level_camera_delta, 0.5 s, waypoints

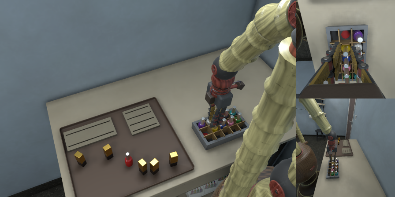R 229 891 647, 1 100 -1, -37 1 93, 23. Base. Camera 1011, -3 76 65, 100 3 0

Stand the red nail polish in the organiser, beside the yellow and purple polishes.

R317484432500500501505 B500500500
